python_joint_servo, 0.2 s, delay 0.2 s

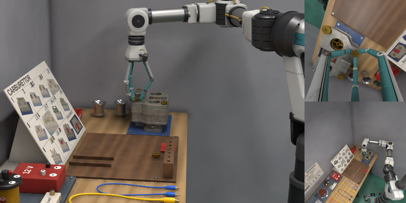R joints 85 113 -88 95 -88 86 -164, 253 -653 122, 0 0 -100, 83 -56 0, 21, tips 0 -18 200, 13 9 200, -15 9 200. Torso joints 394. Base. Camera 1109 966 644, -48 -83 -28, -87 49 2
arm.servo_j([1.489, 1.975, -1.537, 1.660, -1.541, 1.505, -2.859])
arm.gripper.move(0.021)
arm.move_thumb(0.000, -0.018, 0.200)
arm.move_index(0.013, 0.009, 0.200)
arm.move_middle(-0.015, 0.009, 0.200)
torso.move(0.394)
base.move(0.000, 0.000, 0.000)

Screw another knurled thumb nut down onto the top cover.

arm.servo_j([1.478, 1.973, -1.531, 1.658, -1.538, 1.502, -2.641])
arm.gripper.move(0.004)
arm.move_thumb(0.000, -0.005, 0.196)
arm.move_index(0.000, -0.001, 0.194)
arm.move_middle(0.001, -0.001, 0.194)
